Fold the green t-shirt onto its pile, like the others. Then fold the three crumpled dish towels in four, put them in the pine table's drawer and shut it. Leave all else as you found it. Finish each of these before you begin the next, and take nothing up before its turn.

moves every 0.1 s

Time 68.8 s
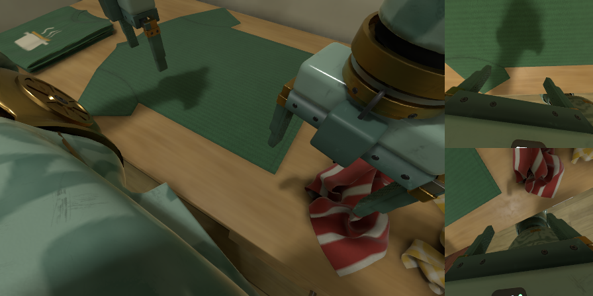C557 R527555274500600500568500426110e587504233 L459564349500600499567499426110e405486307 E548557

hold
E507490
E522466
E541437
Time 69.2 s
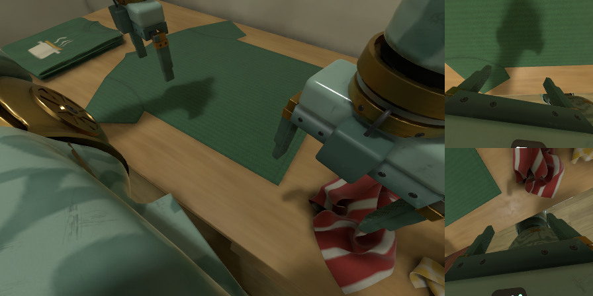C553 R529556272500600500564500423110e587505228 L465566350500600499563499423110e409487310 E550553

E552419
E550423
E534448
hold
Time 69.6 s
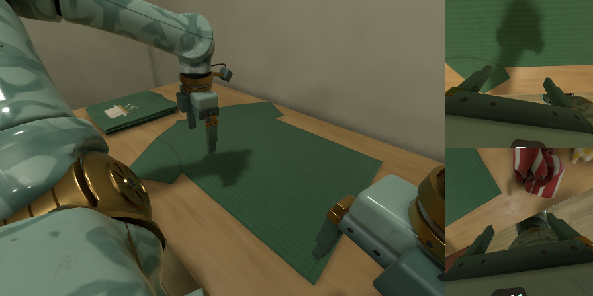C537 R536563262500600500548500412110e585512208 L488572351500600499547499412110e425494323 E561536

hold
hold
hold
hold
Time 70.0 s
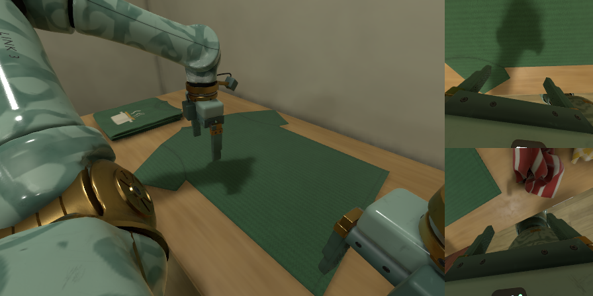C535 R537563262500600500547500412110e584512207 L490572351500600499546499411110e427494323 E562535

hold
R500499500 L500499500
R499496499e498494498 L499496499
R499491499e495486496 L499491499e500489498
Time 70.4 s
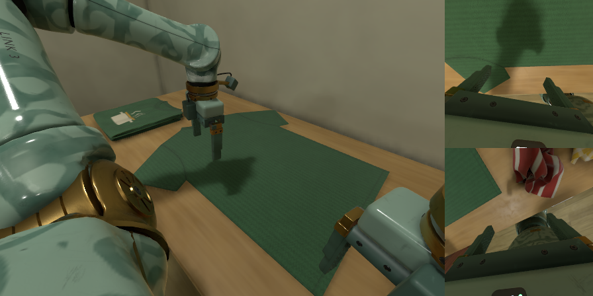C535 R537563262500600499547499412110e584512207 L490572351500600499546499411110e427494323 E562535

R498485499e493479494 L499485499e500483498
R498480499501500499500e491474493 L499480499e499479499
R499476499e490471492 L499476499500500499500e498477498
R499473499e490471492 L499473499e498476498
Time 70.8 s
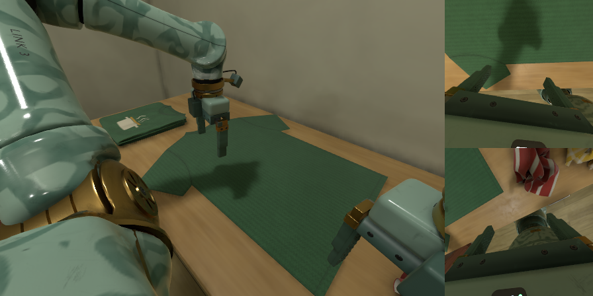C535 R541562263501600500547500412110e584509206 L493571353501600499546499411110e431494325 E562535

R499476499e491474493 L499476500e498478500
R500480500e492476494 L499479500e499479502
R500479500e492475494 L500478500e499479501
R500478500e492476495 L500478499e499480501
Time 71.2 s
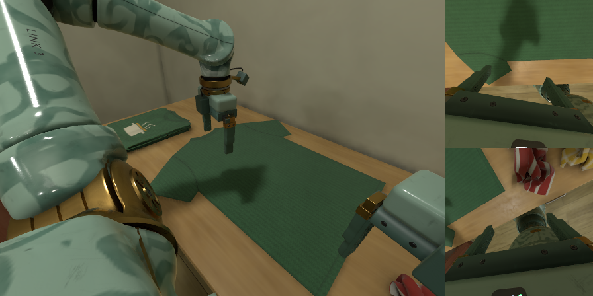C535 R544561266501600500547500412110e585508205 L497570356501600499546499411110e434494327 E562535

R500480499e493478495 L500481499e499481502
R500480499e493478496 L500480500e499481502
R500480500e493478496 L500480500e499481502
R500479500e493478496 L500479499e499480501
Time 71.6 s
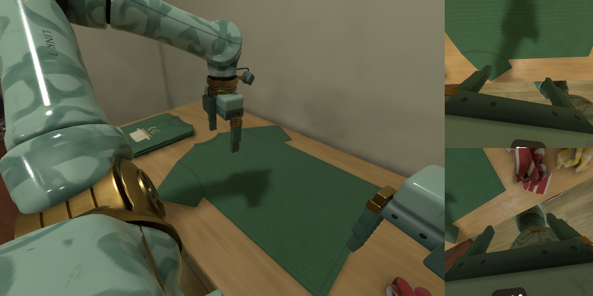C535 R548562267501600500547500412110e585507205 L501571357501600499546499411110e437494329 E562535

R500480499e494479496 L500480500e499480501
R500480499e494478496 L500479500e499480502
R500478500e493476497 L500478500e499479502
R500477500e493475497 L500478499e500478501
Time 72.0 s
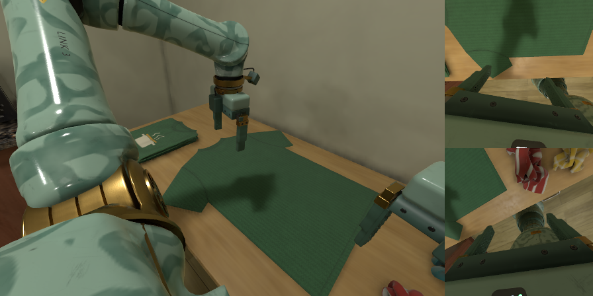C535 R552562269501600500547500412110e586507206 L505571359501600499546499411110e441495332 E562535

R500479500e493477497 L500478499e500479501
R500479500e494478497 L500479500e500480501
R500479500e494478497 L500479500e500481502
R500480500e494478498 L501480500e501481502
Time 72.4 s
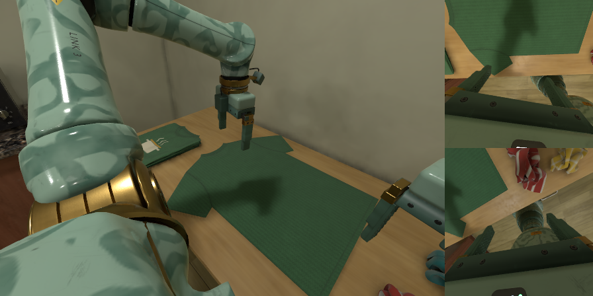C535 R555563271501600500547500412110e586506206 L508572361501600499546499411110e444496334 E562535

R501484500e496480498 L500483500e501482503
R501489500499500501500e497485499 L500489500500500501500e501486504
hold
R500499500500500500500 L501499500
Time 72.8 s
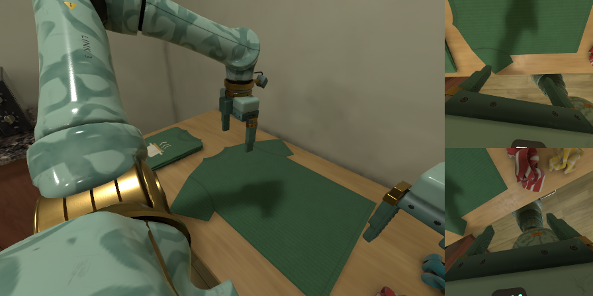C535 R557565272500600499547499412110e587506206 L510574362500600499546499411110e446496336 E562535

hold
hold
hold
hold
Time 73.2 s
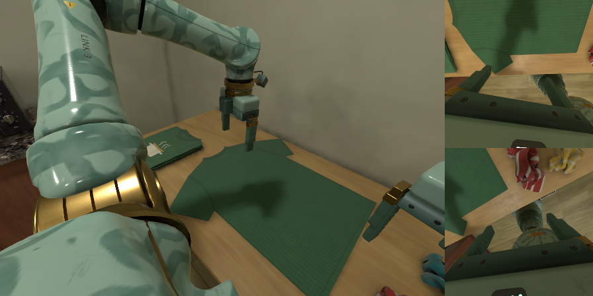C535 R557565272500600500547500412110e587506206 L510574362500600499546499411110e446496336 E562535

B500502501
B499506503
B497511506
B495517509
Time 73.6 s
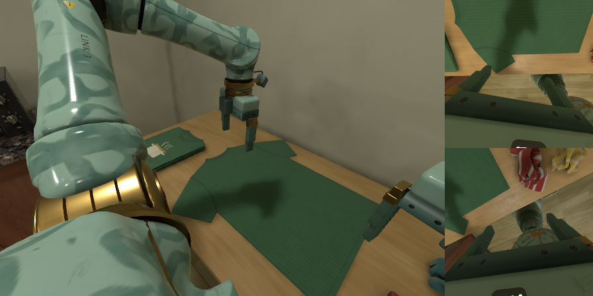C535 R557565272500600500547500412110e587506206 L510574362500600499546499411110e447496336 E562535

B494522512
B493527514
R500499500 B492531516
B491535519
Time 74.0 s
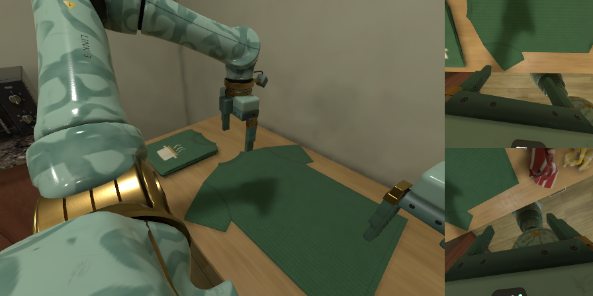C535 R557564272500600500547500412110e588506204 L510574362500600499546499411110e448495335 E562535

B490538521
B489541522
B489543522
B489544523
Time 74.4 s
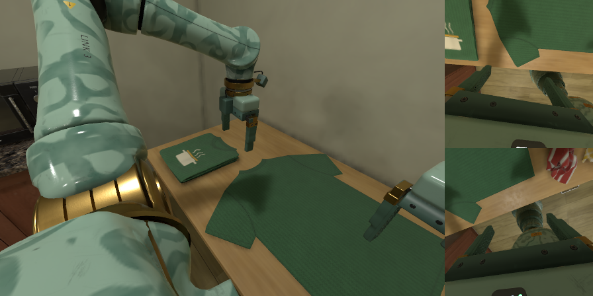C535 R557564272500600500547500412110e588506203 L510574362500600499546499411110e449496335 E562535

B488544523
B488543523
B489542522
B490540521
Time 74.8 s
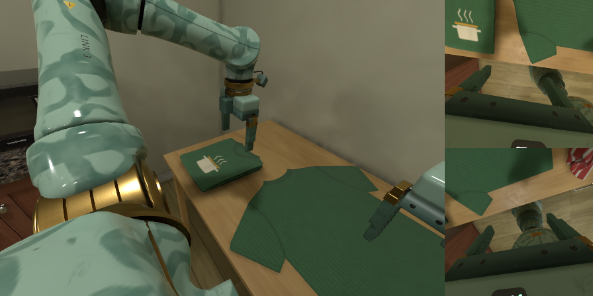C535 R557564272500600500547500412110e588506204 L510574362500600499546499411110e449496335 E562535

B490537520
B491534518
B492530516
B493526514
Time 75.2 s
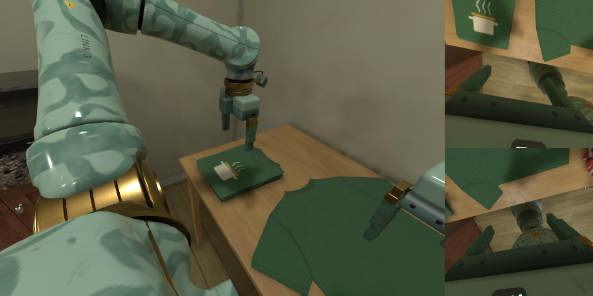C535 R557564272500600500547499412110e587506206 L510574362500600499546499411110e446496336 E562535

B495521511
B497515508
B498510505
hold
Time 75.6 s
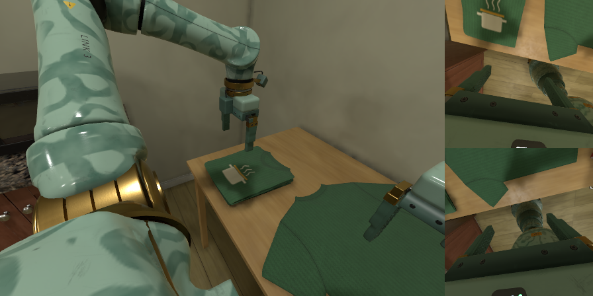C535 R557564272500600500547499412110e587505206 L510574362500600499546499411110e446496336 E562535

hold
hold
hold
hold
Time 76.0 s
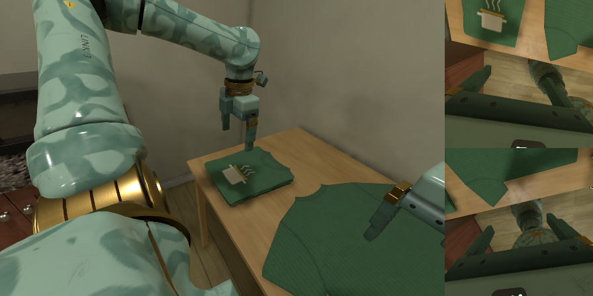C535 R557564272500600500547500412110e587506206 L510574362500600499546499411110e446496336 E562535

E499500
E485504
E457511
E422520
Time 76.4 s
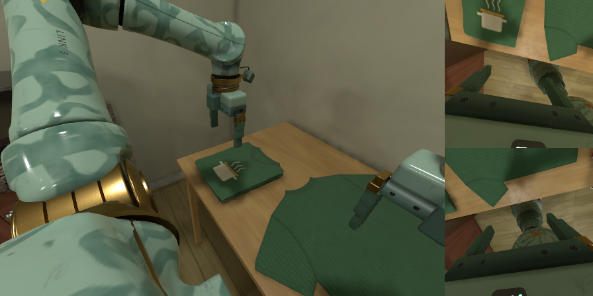C537 R552564277500600500555500417110e588505215 L497573362500600499555499416110e436495331 E557536

E391528
E372533
E368534
E381531
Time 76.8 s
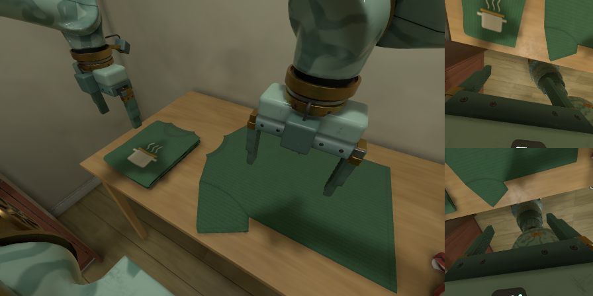C545 R520561299500600500590500455110e582502262 L429570344501600499589499455110e392492286 E527544

E409524
E445514
hold
hold
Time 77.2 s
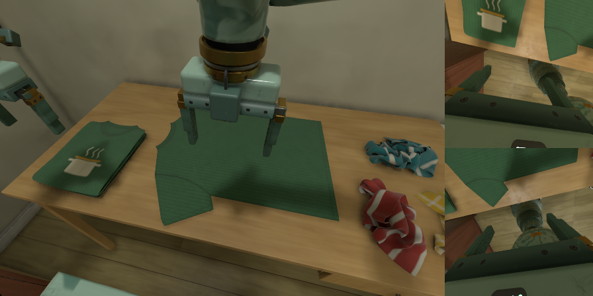C548 R502559302500600500598500478110e572501282 L403569325501600500598499478110e382491259 E513548

hold
hold
hold
hold
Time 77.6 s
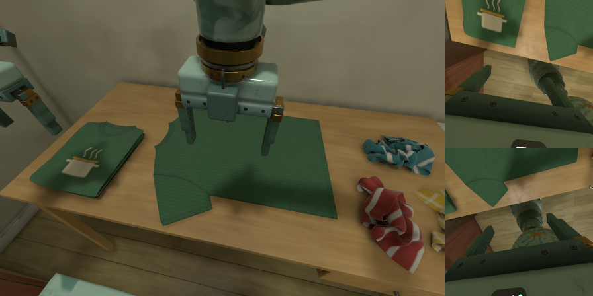C548 R502559302500600500598500479110e571501283 L402569324501600500598499479110e381490258 E512548

hold
R499500499500501501500
R497501498498502503500
R493502496496504506500e504505502
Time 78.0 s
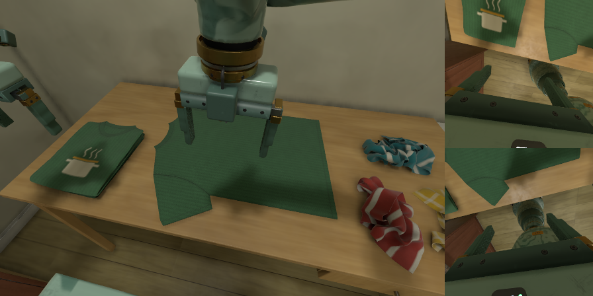C548 R501560302497600498597502477110e572501283 L402569324501600500598499479110e381490258 E512548

R489502494494507509500e508505501
R485501492492511513500e510508502
R482500490489514516500e514512503
R479497490486516518500e514515504
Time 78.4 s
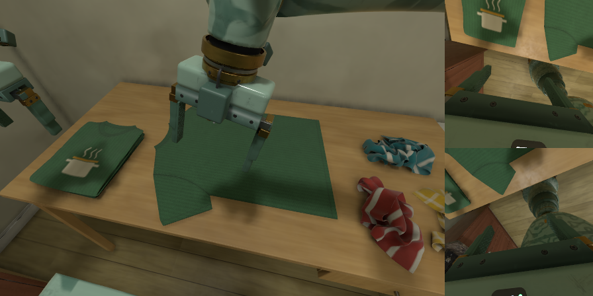C548 R494560298477596487590516460110e575505284 L402569324501600500598499479110e381491258 E512548

R475493490483520520500e517518504
R472488491479524522500e518521504
R472481493475527524500e520523503
R473475499470530525500e523527502
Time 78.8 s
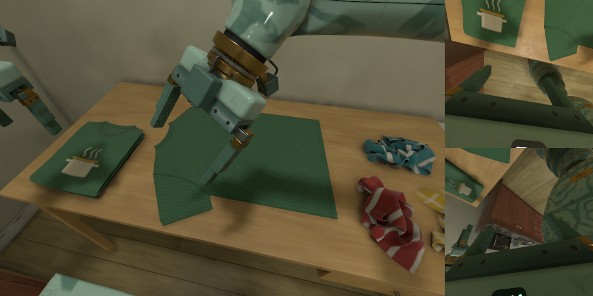C548 R482554295441576474562522425110e582512286 L402568324501600500598499479110e381490258 E512548

R476468506464533526500e523529501
R481463516459536527500e524529499
R489460528454537527500e524530497
R499461540448538527500
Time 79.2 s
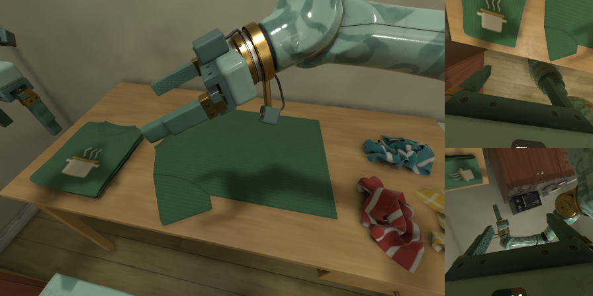C548 R475539304407532482512479403110e591524285 L402569324501600500598499479110e381491258 E512548

R511466553444538527500
R524476563440538528500
R538490571438537529500
R551507573437537529500
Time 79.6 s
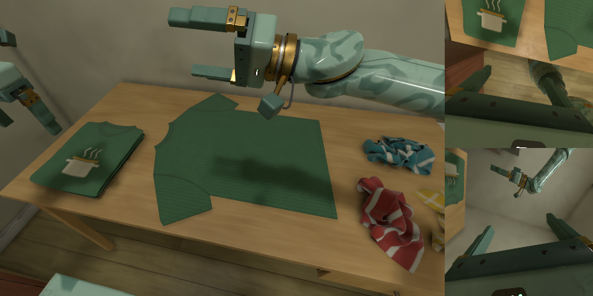C548 R487531332404495527493411456110e601538281 L402569324501600500598499479110e381491258 E512548

R561526571436537530500
R569545564436537530500
R575563552438537530500
R578576536441538529500
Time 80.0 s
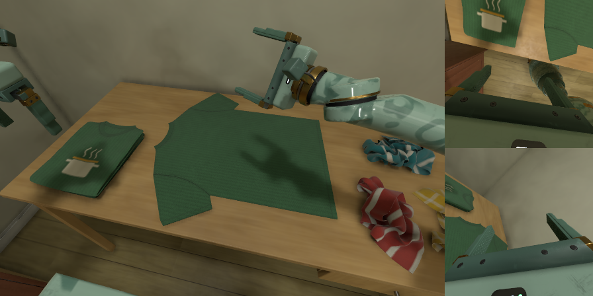C548 R516552356433507574534414539110e610550273 L402569324501600500598499479110e381491258 E512548

R577586519444539526500e517525477
R574589501448538523500e516519477
R570588484452538521500
R564585470455537517500
